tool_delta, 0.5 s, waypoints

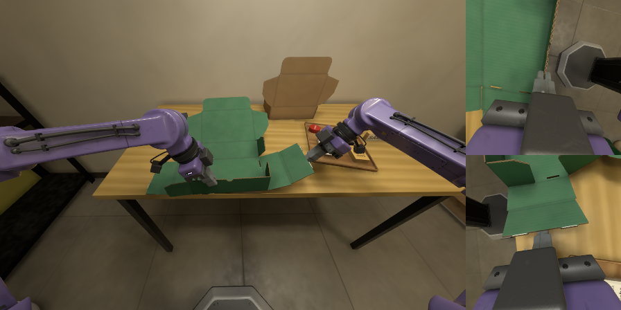R 259 385 385, -57 82 -2, -4 0 100, 0. L -64 376 287, 37 93 5, 5 4 -100, 2. Base. Head -1 43. Camera 455, 0 68 73, 100 0 0

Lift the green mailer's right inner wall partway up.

R619500500501478500500 L498501511500497500498 B500500500
